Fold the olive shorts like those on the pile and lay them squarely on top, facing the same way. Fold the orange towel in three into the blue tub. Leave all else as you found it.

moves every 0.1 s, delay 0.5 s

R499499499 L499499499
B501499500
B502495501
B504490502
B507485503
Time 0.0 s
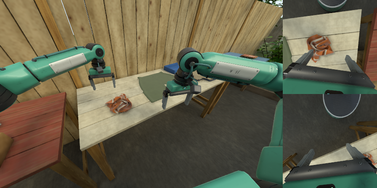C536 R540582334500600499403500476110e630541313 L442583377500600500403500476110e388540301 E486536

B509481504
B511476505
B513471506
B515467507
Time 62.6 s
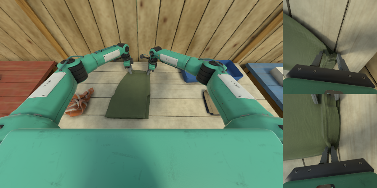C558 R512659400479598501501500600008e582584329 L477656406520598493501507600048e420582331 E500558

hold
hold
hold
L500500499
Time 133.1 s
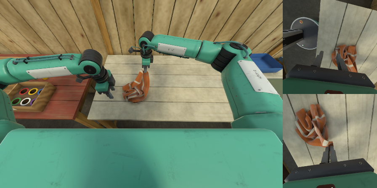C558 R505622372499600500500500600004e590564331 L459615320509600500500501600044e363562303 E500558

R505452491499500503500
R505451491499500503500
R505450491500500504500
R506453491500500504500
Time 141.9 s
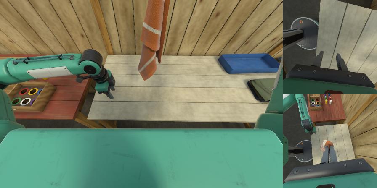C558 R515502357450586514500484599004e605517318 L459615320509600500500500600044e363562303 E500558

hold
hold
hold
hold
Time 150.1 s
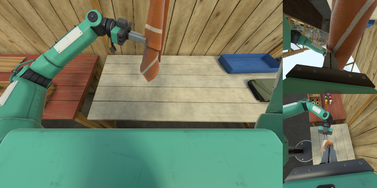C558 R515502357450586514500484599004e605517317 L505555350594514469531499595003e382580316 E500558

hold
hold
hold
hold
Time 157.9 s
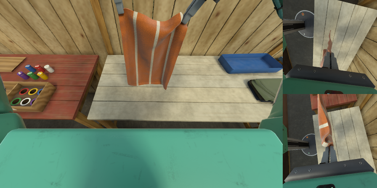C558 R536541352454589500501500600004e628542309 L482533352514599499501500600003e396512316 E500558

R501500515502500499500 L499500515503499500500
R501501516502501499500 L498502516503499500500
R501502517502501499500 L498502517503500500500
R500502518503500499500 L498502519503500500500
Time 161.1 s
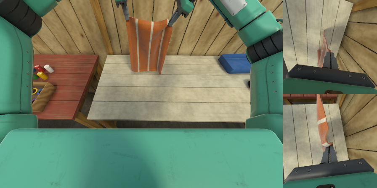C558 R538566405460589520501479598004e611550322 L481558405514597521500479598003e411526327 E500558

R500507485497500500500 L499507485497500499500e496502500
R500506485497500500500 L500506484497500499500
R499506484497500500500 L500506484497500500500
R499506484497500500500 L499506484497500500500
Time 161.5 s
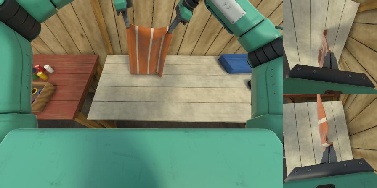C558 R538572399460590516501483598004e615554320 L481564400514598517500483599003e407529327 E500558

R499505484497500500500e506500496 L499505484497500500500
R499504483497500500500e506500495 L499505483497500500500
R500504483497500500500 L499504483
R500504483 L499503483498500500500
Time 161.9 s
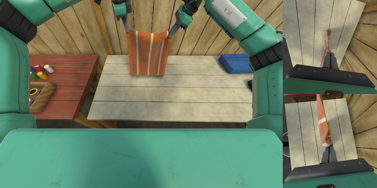C558 R538576393460591512501487599004e618556318 L481568394515598513500487599003e403530326 E500558

R499503483498499500500 L500504483497500500500
R499502484497500500500 L500503483497500500500
R500502485497500500500 L499502484498500500500
R499501484498500500500 L499501485498500500500
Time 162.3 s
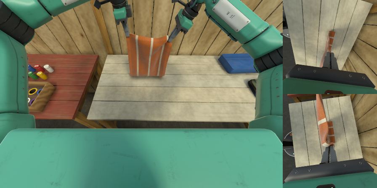C558 R538578386460591508501491600004e621556316 L481570387514599508500491600003e400531325 E500558

R499500484498500500500 L499500485498500500500e498499499
R499500485498500500500 L500500485498500500500e498498499
R499500486498500500500 L500500485498500500500
R500500487498500500500 L499500487498500500500
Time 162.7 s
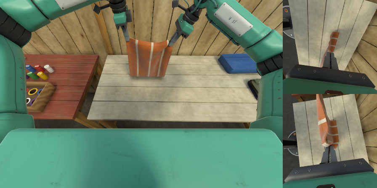C558 R538580380460591505501495600004e624558314 L481573380514599505500495600003e397532325 E500558

R500500489498500500500 L499499489
R499499493 L500499493
L500499497499500500500
hold
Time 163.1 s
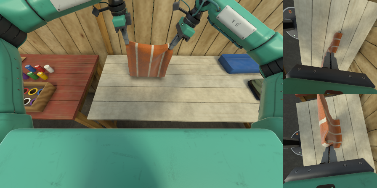C558 R538581373460591503501497600004e627559311 L481573374514599503500497600003e395532323 E500558

hold
hold
L499499498
hold
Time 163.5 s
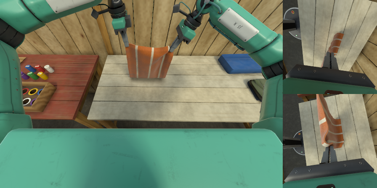C558 R538582369460591501501500600004e628559310 L481574370514599501500499600003e393532323 E500558

hold
hold
hold
hold
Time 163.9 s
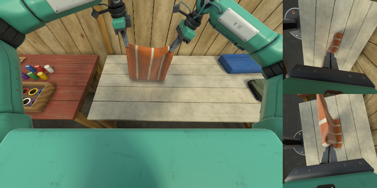C558 R538582369459591501501500600004e628559310 L481574370514599500500500600003e394532323 E500558

hold
hold
hold
hold
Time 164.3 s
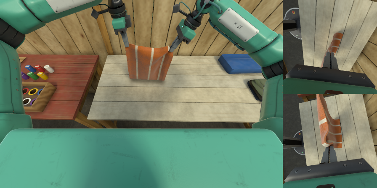C558 R538582369460591501501500600004e628559310 L481574370514599500500500600003e394532323 E500558

hold
hold
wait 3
R500502496 L499502496
R500506493 L499506494
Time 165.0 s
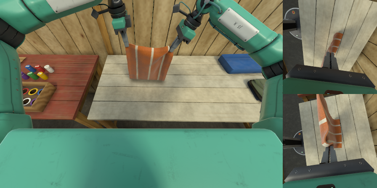C558 R538582369460591501501500600004e628559310 L481574370514599500500500600003e394532323 E500558

R499508491 L499508493501501499500
R499508490501500499500 L499508492
R499509490501501499500 L498508492
R500510490 L497509492501500500500
R500510490 L498509492
R499510490501500500500 L499510491500501500500
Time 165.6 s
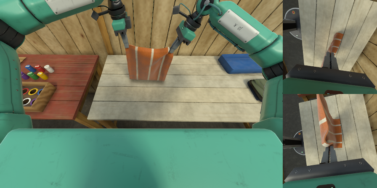C558 R538583368459591501501500600004e629560309 L481575369514599500500500600003e393533323 E500558

R500511489501501499500 L498511490501501500500e496503498
R500511488501501499500 L497511490501501500500
R499511488 L497511490501501500500
R499512488501501500500 L498512489
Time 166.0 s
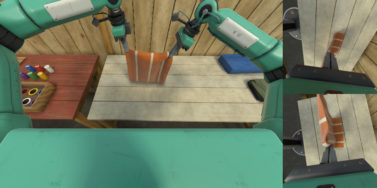C558 R538588364460592502502498600004e631562307 L480579366515599502501498600003e390535322 E500558

R499513488501501499500 L499512489501501500500
R500513487501501499500 L498513489
R500514487 L497513488501501500500
R499514486501501500500 L498513488
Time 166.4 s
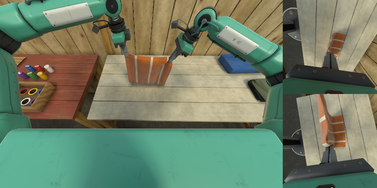C558 R538592360461592504503497600004e634564304 L479584362514599503503497600003e387536321 E500558

R499514486501501499500 L498514488501501500500
R500514486501501499500 L498514488501501500500
R500515486 L497514487
R499514486 L497514486e496505498
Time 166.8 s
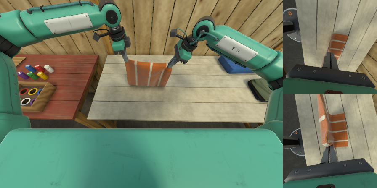C558 R538598355462592506504495600004e636566301 L479590358514599504504495600003e385539320 E500558

R499515485500501500500 L498515486e496503498
R499515485 L498515486e495506498
R499515484 L497515485
R499515485 L497515485
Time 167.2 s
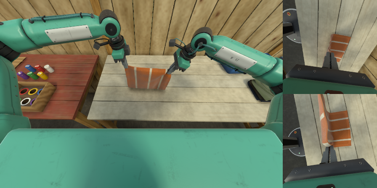C558 R538605349463592508505494600004e639569298 L478597353514599506505493600003e382542319 E500558

R499516484 L498516485
R498516484 L498515485
R498516485 L497515485
R499516485 L497515485
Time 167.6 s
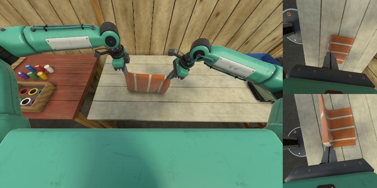C558 R538613343463592508506493600004e641572295 L477604347515599506505493600003e380545318 E500558

R499515486e503503495 L498515486
R499516486 L498516486
R498516486499500500500 L498516486499501500500
R498517485498500500500 L498517485498501500500
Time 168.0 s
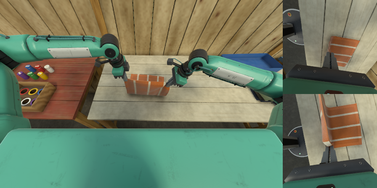C558 R537620336463592508506493600004e642575292 L476611341514599506505493600003e378549317 E500558

R498517485498500500500 L498517485498500500500
R498517485497500500500 L498517486498500500500e498508499
R498517486497500500500 L498516487497500500500e501507500
R498514489498500500500 L498514490497500500500
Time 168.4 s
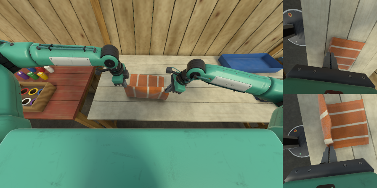C558 R537627330463592508506493600004e644577289 L475618335514599506505493600003e377552316 E500558

R499511494498500500500 L499511494496500500500
R500507499497501500500 L499509499495500500500
R500505504 L500507506494500500500
R500504509498500500500 L500505512494500501500
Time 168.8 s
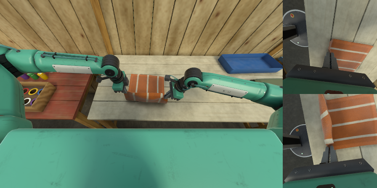C558 R536636324462593505505497600004e644580287 L475626329515599503506496600003e376557316 E500558

R500503512498500500500 L500504516493500501500
R501503513498500500500 L500504517493500500500
R501504512498500500500 L500506517493500500500
R500504511498500500500 L501507516494500500500
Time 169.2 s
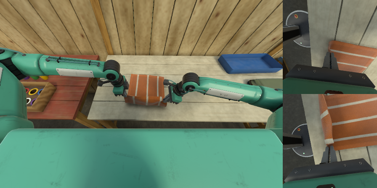C558 R536641321462593502506501600004e644583287 L474632327514599497506502600003e376560316 E500558

R500505512498500500500 L501508517494500500500
R501506512498500500500 L500509517493500501500
R501507511498500500500 L500510517493500501500e515505509
R500507511498500500500 L501510517494500500500
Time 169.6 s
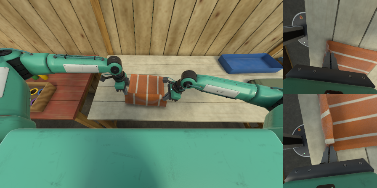C558 R536643327462593499506503600004e642584289 L474635334514598486506513599003e379562317 E500558

R500507511498500500500 L501510515494500500500
R500506510498500500500 L500510513494500501500
R500506508498501500500 L500510512495500501500
R500507507498500500500 L500510511495500500500
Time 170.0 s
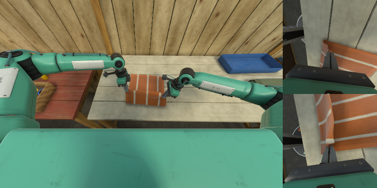C558 R536646332462593496505507600004e640585291 L475639342513596476506524597003e384565320 E500558

R500506506498500500500 L500510510496500500500
R500506507498500500500 L500510509496500500500
R500506506498500500500 L500509508496500500500
R500506505498500500500 L500509507496500500500
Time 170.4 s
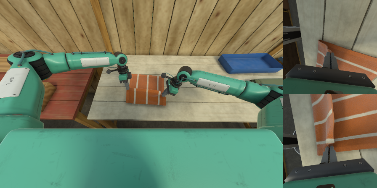C558 R537649337462592493505510599004e637586293 L475643349512593466506533594003e390568323 E500558

R500505504498500500500e496500505 L500509506496500501500
R500505504 L500509506496500501500
R500504504499500500500 L500509505497500500500
R499504503498500501500 L500509505497500500500
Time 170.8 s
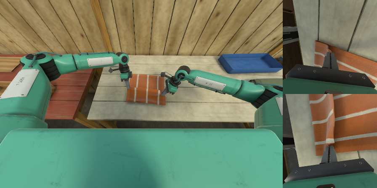C558 R537652341462592490505513599004e635588295 L476648354512591460506540592003e395572325 E500558

R499504503 L500508504497500500500
R500504502499500500500 L500506503498500500500
R500502501 L499503501499500500500
hold
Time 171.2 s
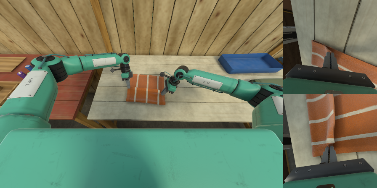C558 R537655344462592488505515599004e634588297 L476652358511588454505546589003e400576327 E500558

hold
hold
hold
L500499500
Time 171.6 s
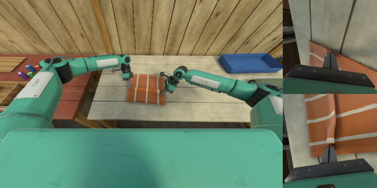C558 R537657345461591486505517598004e632590297 L476656360511586450505550587003e404579327 E500558

L500499501
hold
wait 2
R500499501500500500514 L499499500500500500511
R500499502500500500530 L499498501500500500521
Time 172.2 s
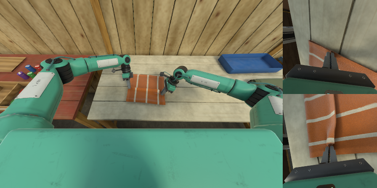C558 R537658345461591486505517598004e632590298 L476657360511586450505550587003e405579328 E500558

R499498503 L499497501
R499498502500500500513 L500497501500500500504
R499497502 L500496502
R499497503500500500497 L499495502e505496503
R500495503500500499500 L499494503501500500500
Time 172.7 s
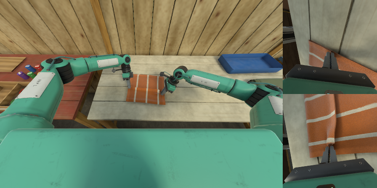C558 R537658346461591486505517598010e632590298 L476657361511586450505550587005e405579328 E500558

R501493502500501498500 L499493504503500501500
R501489502501501497500 L499490504504501501500
R501486503501500497503 L500487504504501501503
R502483503501500497500 L500486505505501501500
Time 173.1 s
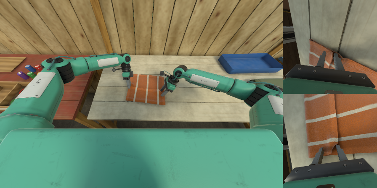C558 R537657347461591486505517598044e632590298 L476656362511586450505550587028e406579328 E500558

R502483503501500497500 L500487506505501501504
R502485503501500497500 L501489505505501500500
R502489504501500497500 L501491506505501500500
R502494505501500496500 L500495507505501501500
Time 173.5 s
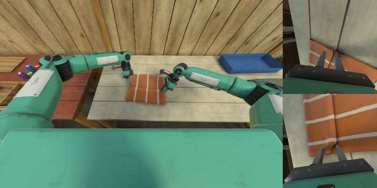C558 R537654349464592487506517598041e631588300 L476653364510588453506547588028e405576329 E500558

R501497507502501495500 L501498508506501501500
R501499509502501495500 L501500509506501501500
R502500510502500495496 L501500510506501501500
R502500513502500495500 L501500510507501501500e506495503
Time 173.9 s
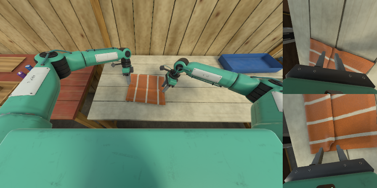C558 R538648351468594488507515599044e631585301 L476647366509591459506540591032e404572329 E500558

R501500514502500495500 L501500511507501501500
R501500515502500495500 L501500512507500501500
R501501517502500495497 L502501513507500501500
R502501519502500494500 L502501514507501501500
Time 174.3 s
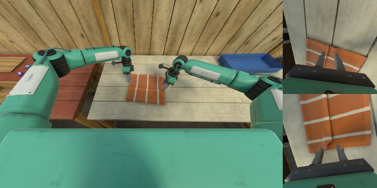C558 R539646354474596490509512599044e629583304 L477646370507594467507533594032e405570329 E500558

R502501521502500494500 L502502514506501501500
R501502522502500495500 L502502514506501502500
R501503522502500495496 L502503515507501502500
R502503524502500495500 L503503516507500501500
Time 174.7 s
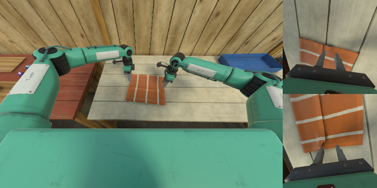C558 R540647361481598493509509599040e625582308 L477647376505597477508523597032e406568330 E500558

R501504525502500495500 L503504516507500501500e513500504
R501505527502500495500 L503505517507501501500
R501505526503500495500 L502504517506501501500
R501502516 L502502510504501500500
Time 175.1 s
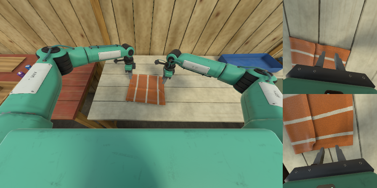C558 R541648370490599496510505599037e619581313 L479648382502599486509514599032e410568331 E500558

R500500504 L500500502502500500500
hold
hold
R496499492
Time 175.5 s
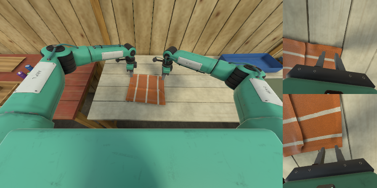C558 R542650382497600498510502599033e611581319 L480650390500600496509504600032e414567332 E500558

R492498486
R490497482 L500499499
R488497479
R488498478e500499500
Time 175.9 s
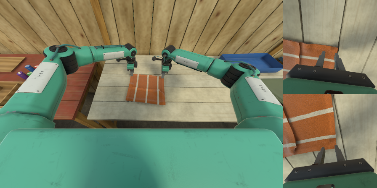C558 R542651386500600500510500599033e608581320 L481651393500600500510500600032e415568332 E500558

R488498478
R487498477
R488499476500501499503
R488499477
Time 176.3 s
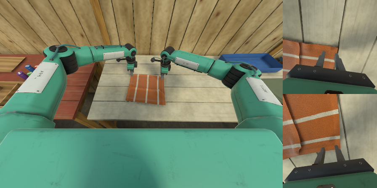C558 R539651381500600500510500599033e609581319 L481651393500600500510500600032e415568332 E500558

R488499478500500500500
R490500478
R491502478
R491506480
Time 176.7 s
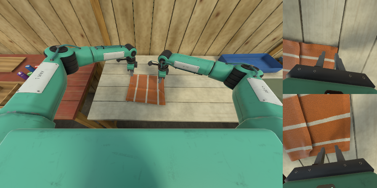C558 R534651371500600500510500599033e611581319 L481651393500600500510500600032e415568332 E500558

R492508483
R495508488
R498509494
R499509497
